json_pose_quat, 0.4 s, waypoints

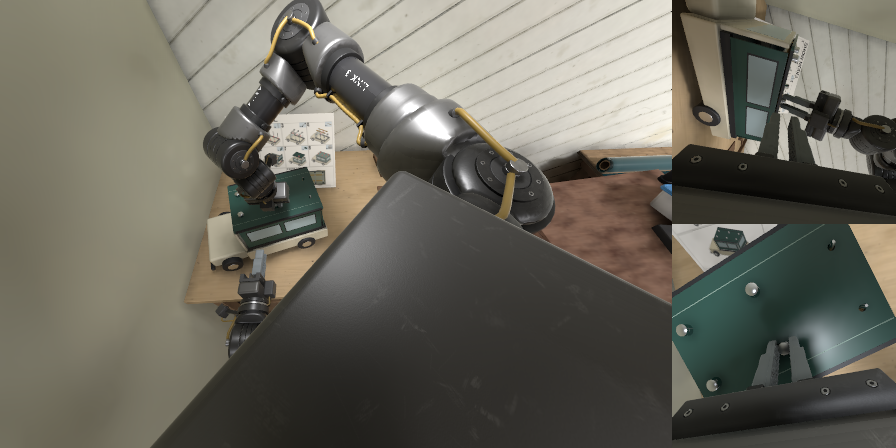R 510 -285 219, 24 -27 -93, -74 -67 0, 15. L 413 -136 216, 67 -74 -7, 6 -3 100, 13. Base. Head -52 57. Camera 93 -55 787, 33 -42 -84, -79 -62 0
{"right": {"position": [0.510, -0.285, 0.219], "rotation": [0.076, 0.897, -0.401, 0.168], "gripper": 0.015}, "left": {"position": [0.413, -0.136, 0.216], "rotation": [0.640, 0.678, 0.272, 0.238], "gripper": 0.013}, "base": [0.000, 0.000, 0.000], "head": [-0.908, 1.003]}

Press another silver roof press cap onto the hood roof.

{"right": {"position": [0.510, -0.285, 0.224], "rotation": [0.076, 0.895, -0.406, 0.167], "gripper": 0.000}, "left": {"position": [0.413, -0.136, 0.217]}, "base": [0.001, 0.000, 0.000], "head": [-0.906, 1.002]}
